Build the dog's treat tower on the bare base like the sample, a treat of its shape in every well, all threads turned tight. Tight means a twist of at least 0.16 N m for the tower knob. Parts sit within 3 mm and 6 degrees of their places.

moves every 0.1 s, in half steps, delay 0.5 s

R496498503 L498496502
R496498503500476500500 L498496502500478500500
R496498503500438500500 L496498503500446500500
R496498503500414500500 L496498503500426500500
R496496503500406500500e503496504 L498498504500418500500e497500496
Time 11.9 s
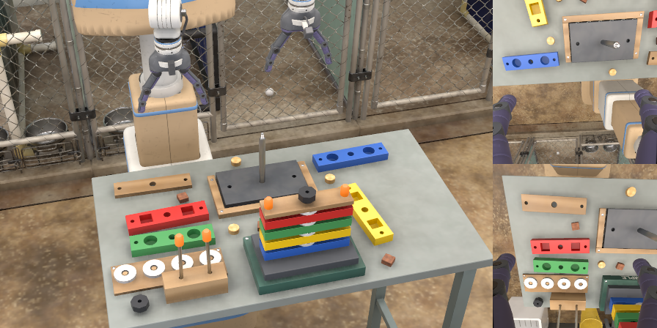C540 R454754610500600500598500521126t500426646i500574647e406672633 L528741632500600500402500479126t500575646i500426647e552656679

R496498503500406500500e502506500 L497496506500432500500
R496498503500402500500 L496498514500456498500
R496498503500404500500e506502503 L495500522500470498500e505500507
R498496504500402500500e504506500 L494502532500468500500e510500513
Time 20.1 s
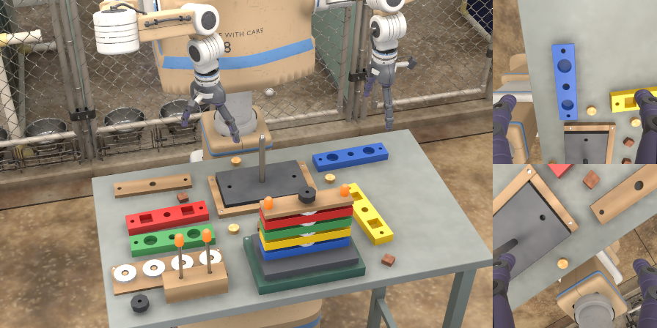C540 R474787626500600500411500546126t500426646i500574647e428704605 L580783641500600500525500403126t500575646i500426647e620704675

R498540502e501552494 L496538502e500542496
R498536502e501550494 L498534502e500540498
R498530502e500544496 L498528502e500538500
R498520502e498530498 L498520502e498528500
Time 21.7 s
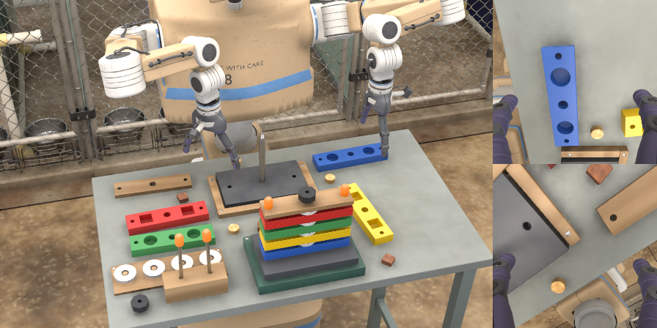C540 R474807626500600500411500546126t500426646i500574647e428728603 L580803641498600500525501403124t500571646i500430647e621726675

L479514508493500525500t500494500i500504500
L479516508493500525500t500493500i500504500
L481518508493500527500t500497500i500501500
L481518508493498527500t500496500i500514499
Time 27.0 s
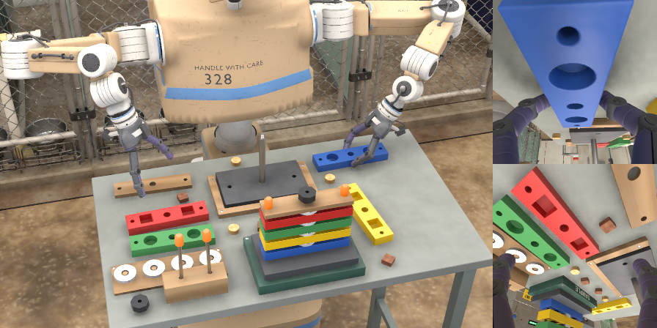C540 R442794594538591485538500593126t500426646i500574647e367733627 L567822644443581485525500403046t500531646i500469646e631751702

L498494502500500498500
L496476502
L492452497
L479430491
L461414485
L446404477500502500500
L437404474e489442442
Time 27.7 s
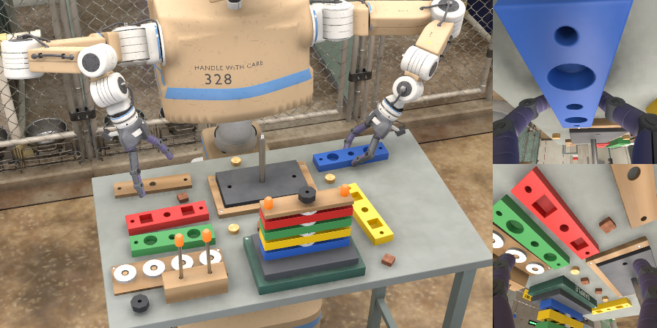C540 R442794594538591485538500593126t500426646i500574647e367733627 L567822644443581485526500403043t500530645i500470646e631751702

L433406472
L431406472500502502500
L427410469
L423418469500502502500
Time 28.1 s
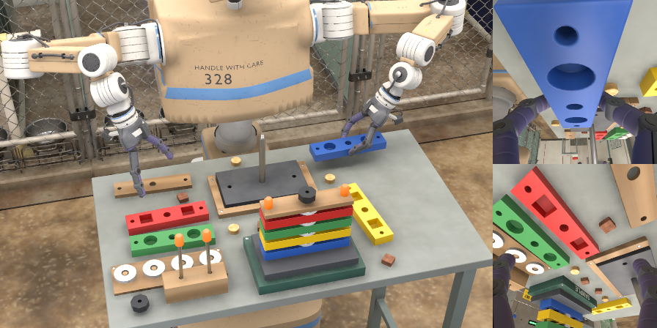C540 R442794594537591485538500593126t500426646i500574647e367733627 L563809642444581485526500403043t500530645i500470646e631747700

L417428466
L410436461e441442424
L404454458e431450421
L400474458500502502500e425460420
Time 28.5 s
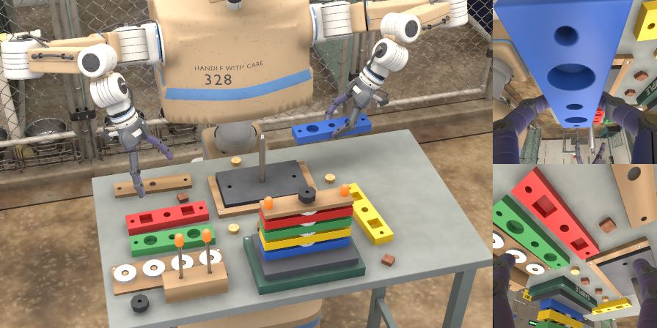C540 R442794594537591485538500593126t500426646i500574647e367733627 L550790636444581485525500403043t500530645i500470646e628735688

L402490458
L410502461
L435512472
L458516483498500500500
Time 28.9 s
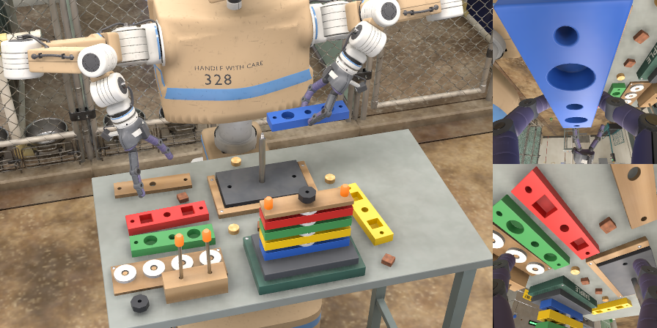C540 R442794594537591485538500593126t500426646i500574647e367733627 L533775628443581486524500403043t500530645i500470646e618722673

L483512492
hold
hold
hold
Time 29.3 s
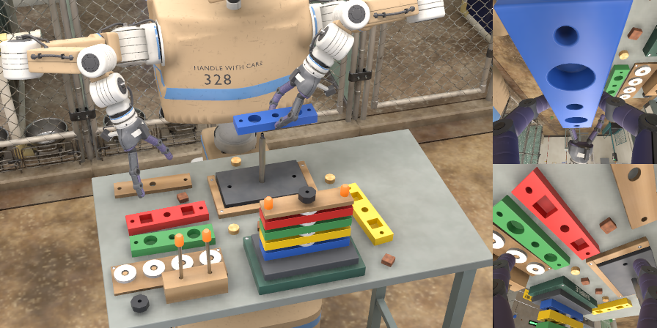C540 R442794594537591485538500593126t500426646i500574647e367733627 L511773619443581488522501403043t500530645i500470646e599715654

hold
hold
L504498502
L508498503
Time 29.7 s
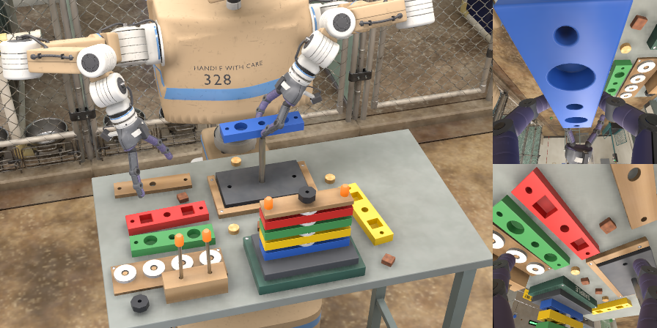C540 R442794594538591485538500593126t500426646i500574647e367733628 L507775617443581487522500403043t500530645i500470646e596716652

hold
hold
hold
L500498502500500502500
L498502500500502502500
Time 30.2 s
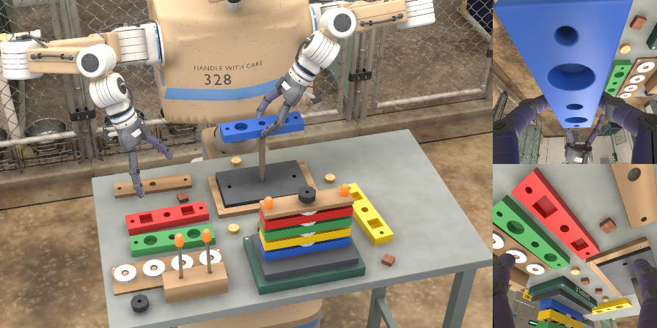C540 R442794594538591485538500593126t500426646i500574647e367733628 L507775617443581487522500403043t500530645i500470646e597716652

L500510500
L502516502
L502520504
L502522504
L502524502
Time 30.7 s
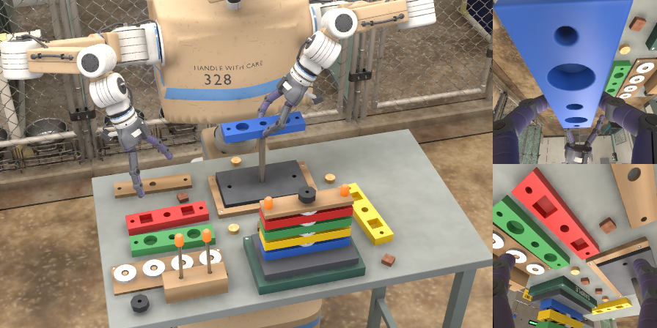C540 R442794594538591485538500593126t500426646i500574647e367733628 L507775617443581487522500403043t500530645i500470646e597716652

L502528502
L504544502e501522488
L502558502e500530484
L502566500e502536482
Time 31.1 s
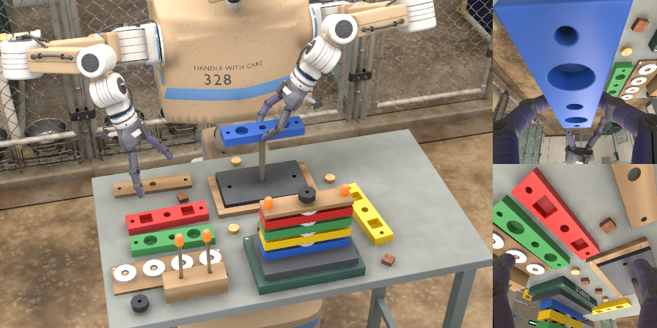C540 R442794594538591485538500593126t500426646i500574647e367733628 L507779616442581488522500402043t500530645i500470646e597718651

L502568502
L502566502
L502566502
L502568502
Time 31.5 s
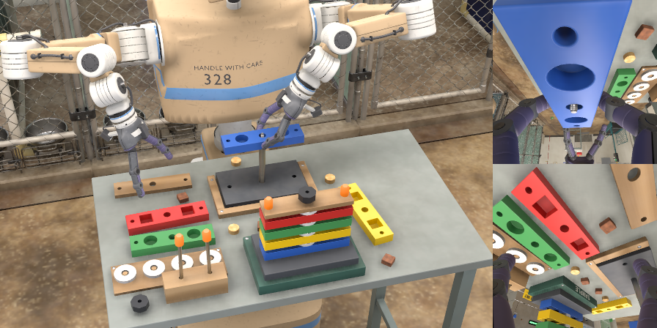C540 R442794594538591485538500593126t500426646i500574647e367733628 L507786616442581488521500402043t500529645i500470646e598722649

L502564502
L502548502t500472490i500544479
L502530502
L502516502
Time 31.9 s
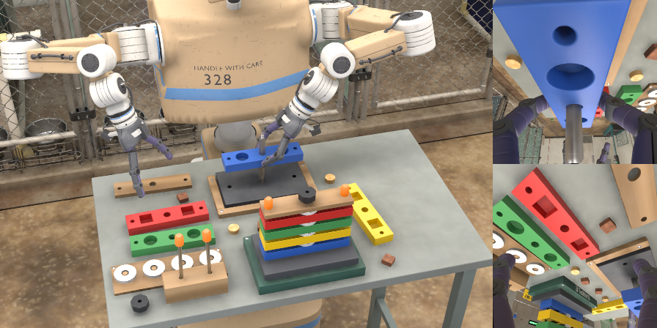C540 R442794594538591485538500593126t500426646i500574647e367733628 L507802616442581488521501402043t500529645i500470646e597733644

L502508502
L502502502
hold
hold
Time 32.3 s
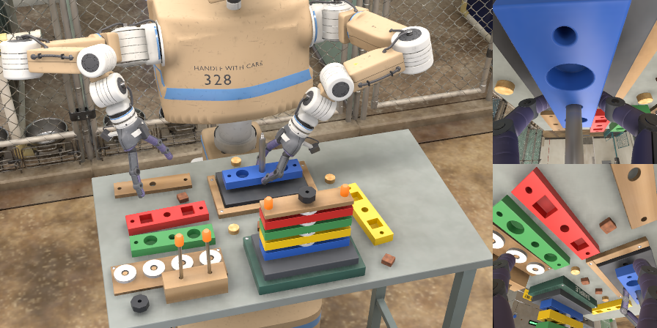C540 R442794594538591485538500593126t500426646i500574647e367733628 L507814616442581488521501402043t500529645i500470646e597739642

hold
hold
hold
hold
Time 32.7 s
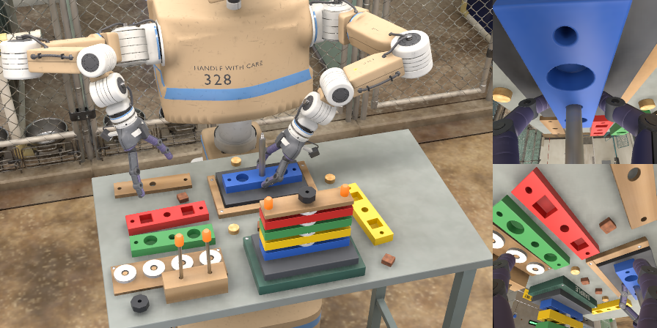C540 R442794594538591485538500593126t500426646i500574647e367733628 L507816616442581488522500402043t500529645i500470646e597741642

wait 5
R509486511500492500500t500512500i500488500 L502502502t500485496i500524493
R518476520500486502500 L502502502500500502500t500499500i500501500
R527468527502480502500t500511500i500489500 Lt500502500i500498500
R531468528502478504500t500507499i500490499 L502500502500500500500t500504500i500497500
R527470525502478502500t500506500i500489500 L502500502t500509500i500493500
R525474525500480502500t500505500i500489500 L502494502t500509500i500492500
R530472532500478502500t500506500i500488500 L502474504t500506501i500494501e500478504
R537468541502474504500t500507500i500489496 L502452504i500498501e497462508
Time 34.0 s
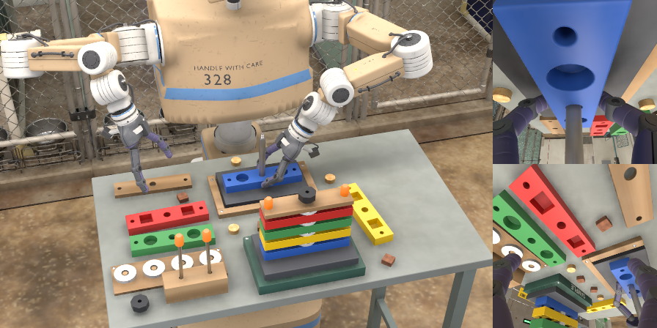C540 R443792596538592486533500594113t500435647i500564647e368732627 L507816616442580487522500402044t500530645i500469646e598742642

R547468548502468504500t500508500i500489492 L514444504501502494500
R556472555500462504500t500508500i500487485 L530448506503506488500i500501500
R559482560499460506500t500508498i500488487 L555468511504508484500
R559496560499462506500t500508494i500491491e561468475 L577488513504508480500
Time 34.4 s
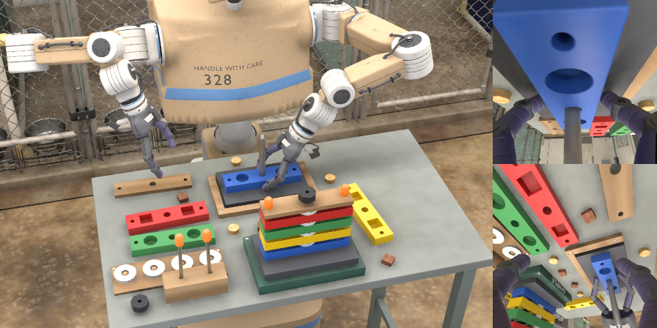C540 R449786601538592493518500598093t500443646i500553647e372727625 L507817616442580488522501402058t500538645i500462646e598742642

R559514560500462504500t500508491i500497497e564478473 L597500516503508476500
R556528555500462504500t500510488i500498499 L603506516503510474500
R550542550500460504500t500511489 L607510519503510474500
R545550546500462504500t500509496i500496499 L603512516503510474500
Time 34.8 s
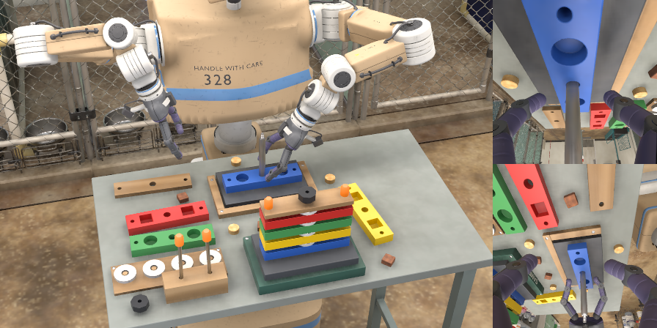C540 R459780612535594502493501600065t500453646i500535636e383718620 L511806617446584490519501402063t500540646i500460647e599731646

R539558541498462504500t500505503i500487495 L593522515503510476500e514490520
R536562537498462504500t500496503i500499500 L577534513503510476500e505496507
R534566536498462504500t500499497i500503501 L551544510500508480500e495506491
R532568534496462503500t500500495 L524544505500506486500
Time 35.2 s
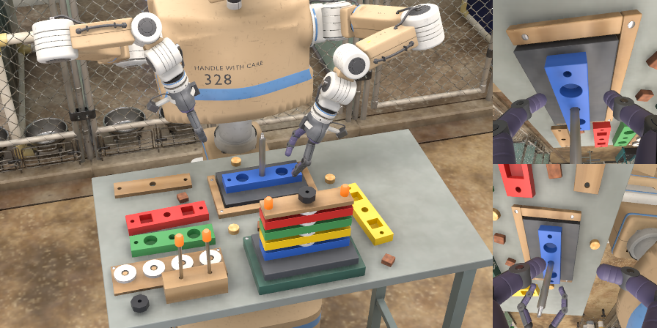C540 R470783622530595509469501595050t500463637i500529631e393715616 L529807619458590494514500401063t500540646i500461647e604727651

R532568534496462502500t500503496 L508528503
R530566534496462502500t500500499i500496499 L502510504500500496500
R530564534496464502500t500501499i500501500
R527560529496468502500
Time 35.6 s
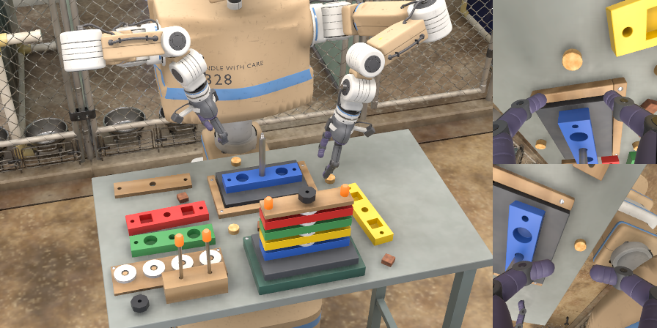C540 R479797632521596516441500581037t500469635i500523629e414719607 L550813623475597499506500400063t500540646i500461647e608726656

R517552522496472502500e556528501
R510540513496480500500
R503520506498490500500
hold
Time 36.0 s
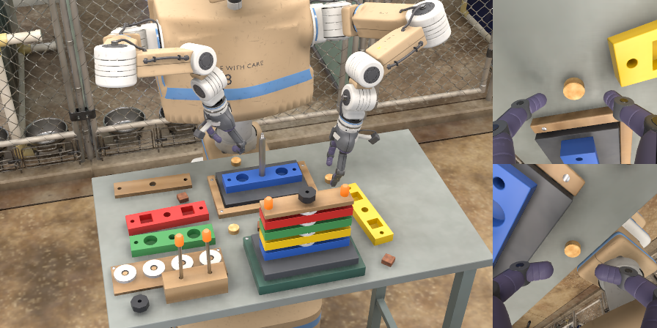C540 R485810638515597519423500564040t500471630i500527630e427724604 L552818623479598499505500400063t500540646i500461647e607727654

R496498502
hold
hold
hold
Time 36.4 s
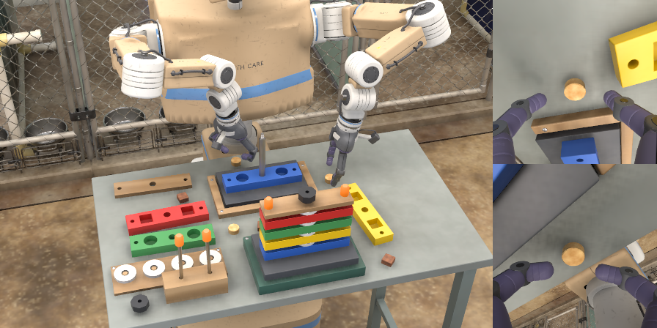C540 R489821642510598519412500547041t500471630i500528630e440730604 L552818623479598499505500400063t500540646i500461647e607727654

L496496500
L494496499
R500498500
hold
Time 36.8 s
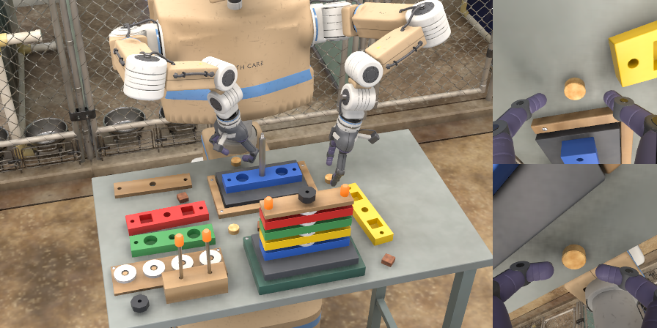C540 R490822642510598519411500546041t500471630i500528630e440731604 L552818623479598499505500400063t500540646i500461647e607727654

R498498502
hold
R498502502
R498512502
R498518504
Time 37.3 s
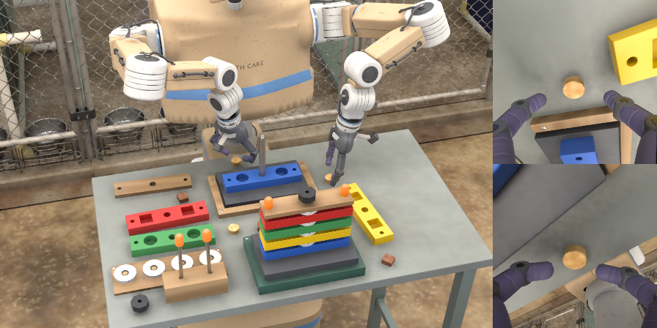C540 R490822642510598519411500546041t500471630i500528630e440731604 L552818623479598499505500400063t500540646i500461647e606727653

R498518504
R498514502
hold
R498500502
hold
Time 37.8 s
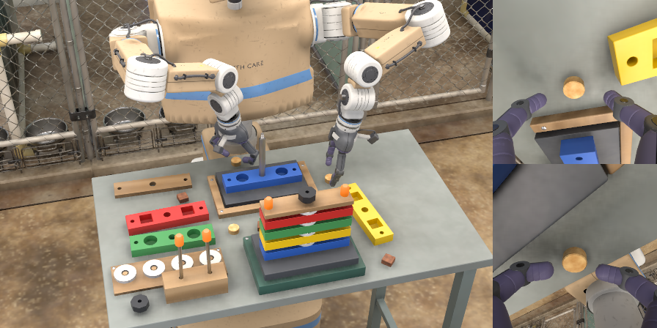C540 R490824642509598519411500546041t500471630i500528630e441732604 L552818623479598499505500400063t500540646i500461647e606727653

hold
R498498502498498500500t500511500i500489500
Rt500502500i500497500
Rt500503500i500497500
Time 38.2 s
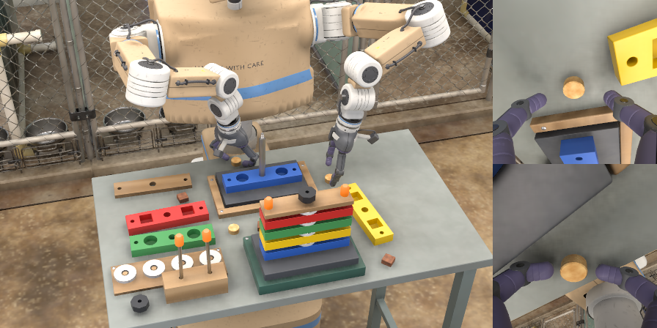C540 R490827643510598519411500546041t500471630i500528630e441735604 L552818623479598499505500400063t500540646i500461647e606727653

Rt500501500i500495500
Rt500502500i500495500
Rt500503500
Rt500504500i500497500
hold
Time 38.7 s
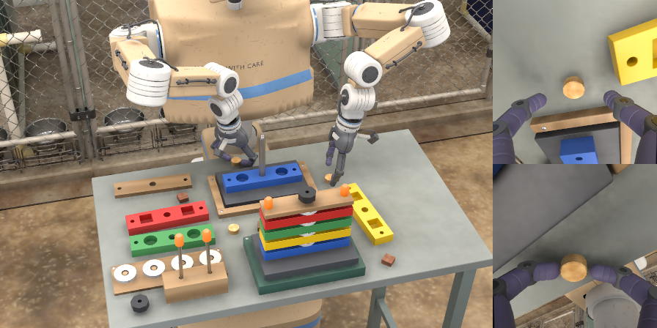C540 R490827643510598518411500545032t500475630i500523630e442734604 L552818623479598499505500400063t500540646i500461647e606727653

Rt500499500i500499500
R498494502500502500500t500499499i500496498
R496480500500504500500t500502498i500493497
R489464495500506500500t500504497i500492496
R472454483500510500500i500494497
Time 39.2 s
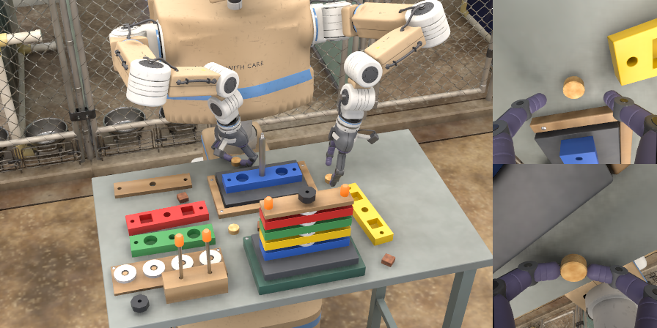C540 R490827643509598518411500545023t500479630i500519631e442734604 L552818623479598499505500400063t500540646i500461647e606727653

R455454468500516500500t500506498i500493497
R448462460500518500500
R451470454500516500500
R475474457500514500500 L498498502
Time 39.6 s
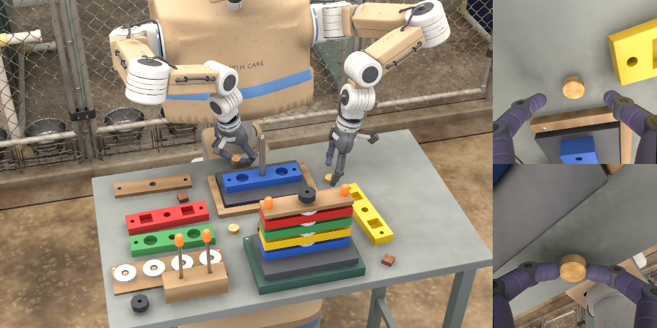C540 R489824642510598518412500547022t500479629i500517630e441733604 L552818623479598499505500400063t500540646i500461647e606727653

R502476464500512500500
R536478468500514500500e517486506
R558480469500516500500
R561486459500518500500
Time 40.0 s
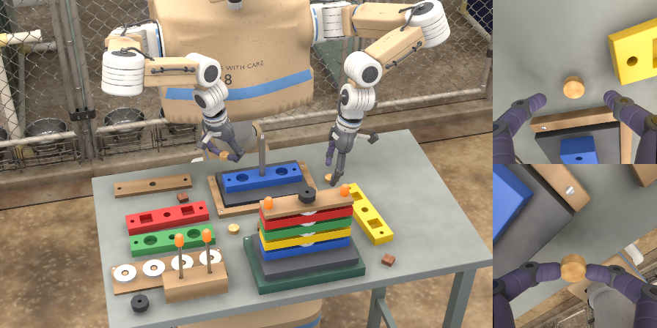C540 R481816635512598516417501556021t500480629i500517630e428728603 L551818623479598499505500400063t500540646i500461647e606727653

R553492448500518500500
R535500446500514500500
R518506454498510500500
R505504472
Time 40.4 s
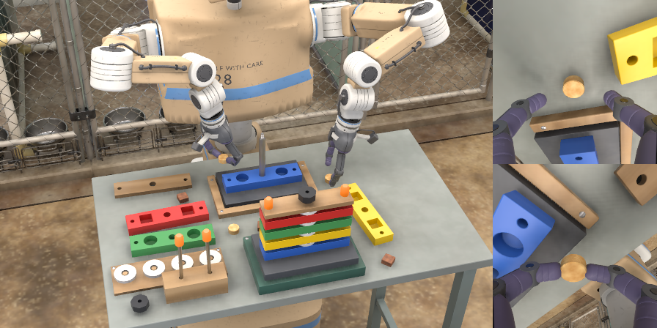C540 R484811627514598516424500564020t500480629i500517630e423725604 L551818623479598499505500400063t500540646i500461647e606727653

hold
hold
hold
R498506504500500498500 L498506502t500489500i500511500
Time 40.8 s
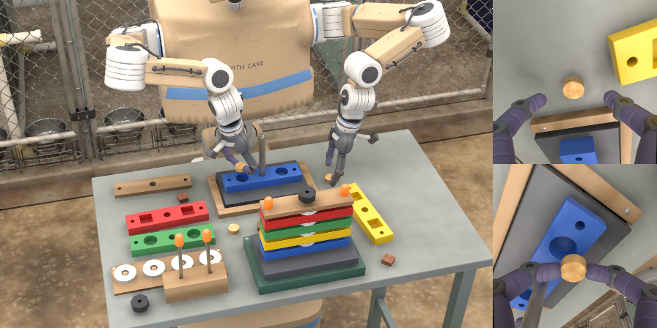C540 R494811616515598515431499572020t500480629i500517630e430725605 L552818623479598499505500400063t500540646i500461647e606727653

R498514504 L498516502t500492499i500511498
R498514504 L498520504t500496500i500504500
R500510504 L498518504t500498500i500502500
R500506504 Lt500487497i500517496
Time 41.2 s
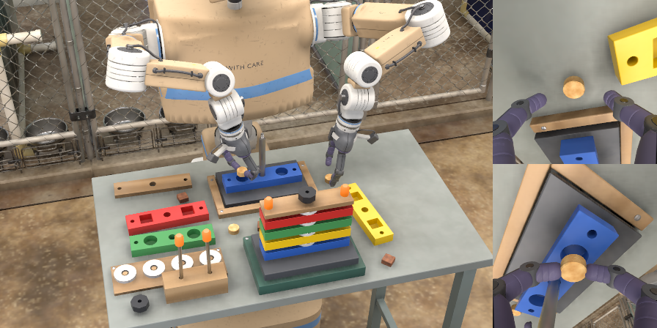C540 R494811614515598514432500573020t500480629i500517630e431726604 L551818623479598499505500400063t500540646i500461647e606727653

R498500502 Lt500496500i500503500
Lt500490498i500514497
Lt500504502i500494502
R498498502t500503499i500494498 Lt500497501i500502501
